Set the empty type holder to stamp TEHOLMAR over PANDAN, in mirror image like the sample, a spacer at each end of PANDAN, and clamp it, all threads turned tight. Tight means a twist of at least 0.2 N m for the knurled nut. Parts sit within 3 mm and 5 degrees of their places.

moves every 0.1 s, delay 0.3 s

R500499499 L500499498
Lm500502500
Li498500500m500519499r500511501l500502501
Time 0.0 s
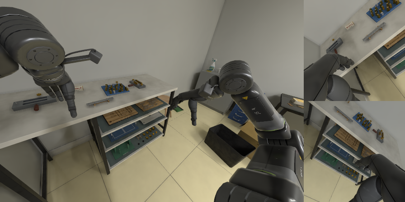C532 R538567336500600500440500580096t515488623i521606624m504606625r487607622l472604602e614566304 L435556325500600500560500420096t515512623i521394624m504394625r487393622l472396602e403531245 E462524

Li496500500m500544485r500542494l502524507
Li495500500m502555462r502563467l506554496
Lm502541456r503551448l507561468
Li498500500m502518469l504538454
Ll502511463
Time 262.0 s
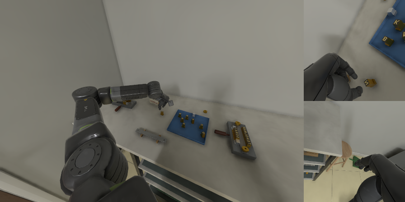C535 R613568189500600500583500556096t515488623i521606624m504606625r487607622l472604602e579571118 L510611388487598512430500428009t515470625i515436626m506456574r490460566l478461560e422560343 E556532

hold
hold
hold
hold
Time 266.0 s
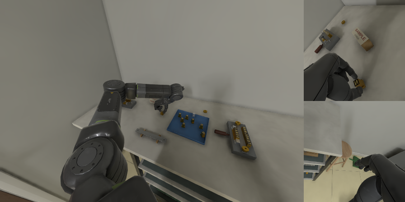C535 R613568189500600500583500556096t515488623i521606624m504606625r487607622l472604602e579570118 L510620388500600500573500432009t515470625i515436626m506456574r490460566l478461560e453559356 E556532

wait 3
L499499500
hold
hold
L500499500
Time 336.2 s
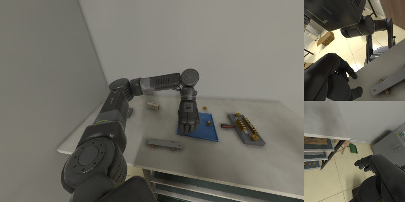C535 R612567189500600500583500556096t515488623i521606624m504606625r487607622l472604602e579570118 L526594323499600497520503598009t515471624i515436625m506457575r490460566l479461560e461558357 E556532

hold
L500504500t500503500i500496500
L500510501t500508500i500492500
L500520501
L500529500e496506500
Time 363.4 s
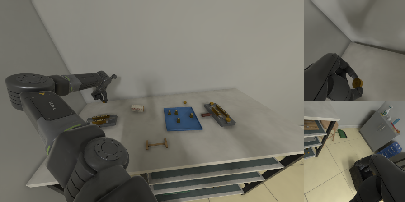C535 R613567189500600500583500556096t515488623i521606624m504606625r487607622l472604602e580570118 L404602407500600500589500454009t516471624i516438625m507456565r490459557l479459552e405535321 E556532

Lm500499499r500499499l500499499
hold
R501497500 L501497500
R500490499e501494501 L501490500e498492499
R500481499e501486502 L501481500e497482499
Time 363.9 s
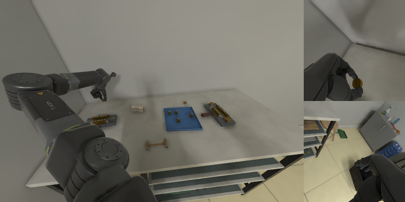C535 R613567189500600500583500556096t515488623i521606624m504606625r487607622l472604602e580570118 L404600407500600500589500454010t516471624i516438625m507455563r490458556l478458551e405535321 E556532

R501473499501500499500e500478501 L501472500e497473500
R502471500e499471499 L501470500500500500500e498471500
R502471500500500500500e499469499 L502470500e499472500
R503476501e499473499 L502475500e499475500
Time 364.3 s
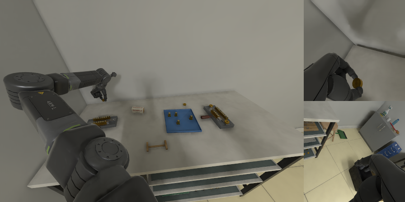C535 R615566190500600500583500556096t515488623i521606624m504606625r487607622l472604602e582571120 L406600409500600501589500454010t516471624i516438625m507455563r490458556l478458551e406535322 E556532

R503482501e499481501 L502480500e499477501
R503490501e500492502 L502488501e500481502
Re501499503
hold
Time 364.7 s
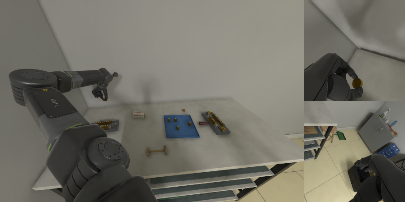C534 R618566193500600500583500556096t515488623i521606624m504606625r487607622l472604602e585569121 L410600411500600500588500453010t516471624i516438625m507455563r490458556l478458551e409535325 E556532

hold
hold
hold
L503498497500503500500
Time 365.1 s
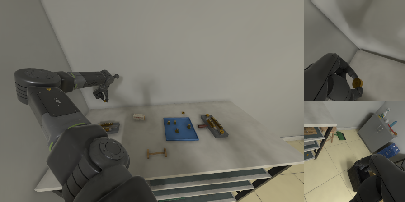C534 R619568193500600500583500556096t515488623i521606624m504606625r487607622l472604602e586572122 L410602412500600500589500453010t516471624i516438625m507455563r490458556l478458551e410535326 E556532

L506499493500507500500
L513504484500515501500
L519511476500524501500
L525522467500532500500
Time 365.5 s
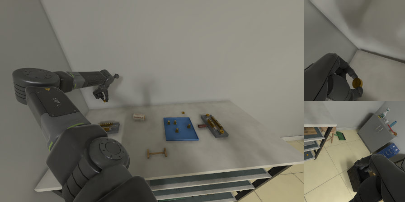C534 R619568193500600500583500556096t515488623i521606624m504606625r487607622l472604602e586572122 L411602411500600500587500450010t516471624i516438625m507455563r490458556l478458551e409534324 E556532

L528532462499537500500
L531539460499539500500
L531541461499539500500
L528540465500536499500
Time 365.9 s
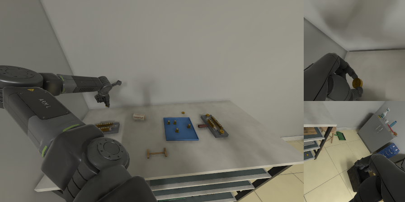C534 R619568193500600500583500556096t515488623i521606624m504606625r487607622l472604602e586572123 L419610399500600500561501420010t516471624i516438625m507455563r490458556l478458551e404530314 E556532

L524536470500530499500
L517526479500521499500
L510516488499513500500
L504507495
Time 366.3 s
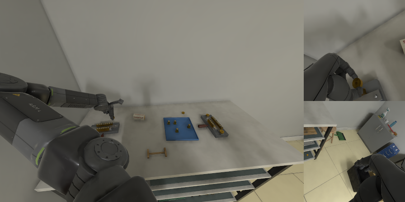C534 R619568193500600500583500556096t515488623i521606624m504606625r487607622l472604602e586572123 L430626385500600500516500401010t516471624i516438625m507455563r490458556l478458551e400532307 E556532

hold
hold
R501500500
hold
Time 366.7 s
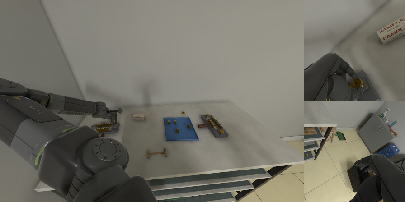C534 R619568193500600500583500556096t515488623i521606624m504606625r487607622l472604602e586572123 L433631382500600500504500400010t516471624i516438625m507455563r490458556l478458551e399533306 E556532

hold
hold
L500499501
hold
L501499501
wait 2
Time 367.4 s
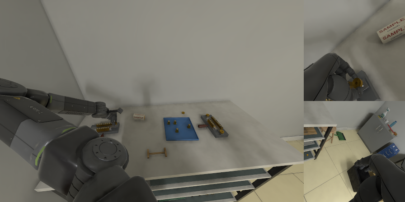C534 R619568193500600500583500556096t515488623i521606624m504606625r487607622l472604602e586572123 L432630382500600500504500400010t516471624i516438625m507455563r490458556l478458551e399533307 E556532

hold
L501501500
L501503500
L501504500501500500500
L501505500
L501504500
L501504500
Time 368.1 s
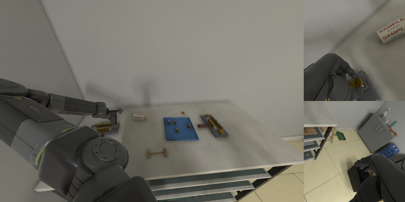C534 R619568193500600500583500556096t515488623i521606624m504606625r487607622l472604602e586572123 L432631382500600500504500400010t516471624i516438625m507455563r490458556l478458551e399534307 E556532

L501504500
L501504500
hold
hold
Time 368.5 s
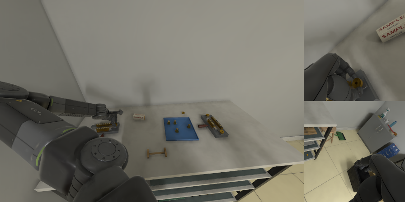C534 R619568193500600500583500556096t515488623i521606624m504606625r487607622l472604602e586572123 L433633382500600501504501400010t516471624i516438625m507455563r490458556l478458551e399536307 E556532

hold
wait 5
L501500501499502500500
L501500501499506500500i502516495r500499500
L501500501499513500500
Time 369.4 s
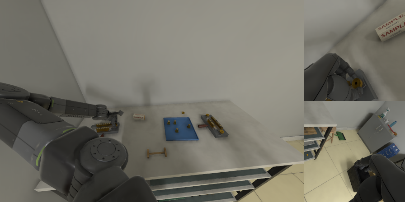C534 R619568193500600500583500556096t515488623i521606624m504606625r487607622l472604602e586572123 L433634382500600501504501400010t516471624i516438625m507455563r490458556l478458551e398537307 E556532

L501500501500520500500
L501500501500531500500
L501500501500541500500
L501500501500550500500e535475538
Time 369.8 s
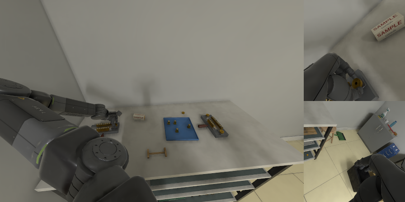C534 R619568193500600500583500556096t515488623i521606624m504606625r487607622l472604602e586572123 L433634382500600500489500401010t516471624i515439625m507455563r490457556l478458550e401532309 E556532

L502500501500554500500
L502500500499558499500
L501500500499559499500
L501500499499560500500
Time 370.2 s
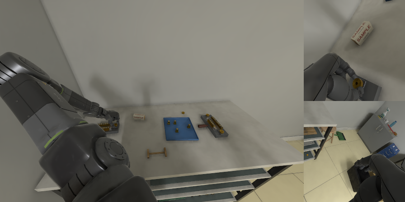C534 R619568193500600500583500556096t515488623i521606624m504606625r487607622l472604602e586572123 L433634382499600500432500426010t517472624i515439625m507455563r490457556l478458550e412523322 E556532

L501500499500560500500t499482494
L501500500500560500500
L501500500499559500500
L500500500499560500500
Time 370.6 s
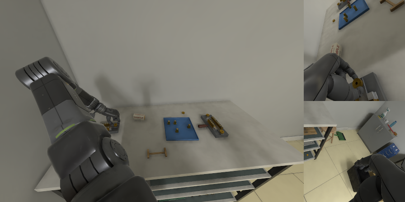C534 R619568193500600500583500556096t515488623i521606624m504606625r487607622l472604602e586572123 L433634381500600500400500498010t517471624i515439626m507455563r490457556l478458550e418531333 E556532

L500500500500560500500
L500500500500560500500
L501500500500559501500
L501500501500559501500t498483495i503517494
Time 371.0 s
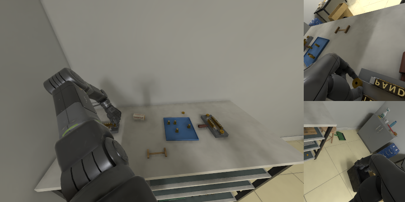C534 R619568193500600500583500556096t515488623i521606624m504606625r487607622l472604602e586572122 L432634381501600500430500571009t517471624i515438626m507455563r490457556l478458550e422541340 E556532

L501500501500559500500
L500500501500559500500
L501500501500559500500
L501500501500560500500e498489496
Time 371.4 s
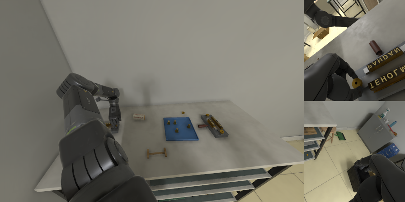C534 R619568193501600500583500556096t515488623i521606624m504606625r487607622l472604602e586572123 L432634381500600500503500600009t515471624i515438626m507455563r490457556l478458550e425545343 E556532

L501500501500560500500
L501500501500559500500
L501500501501558500500
L501500501500559500500
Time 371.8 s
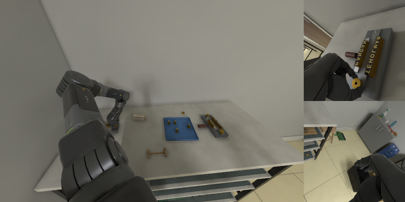C534 R619568193500600500583500556096t515488623i521606624m504606625r487607622l472604602e585572123 L432634381500600499575500567010t515471624i515438626m507455563r490457556l478458550e424541342 E556532

L501500501500559500500
L501500501500559500500
L501500501500557500500
L501500501500552500500
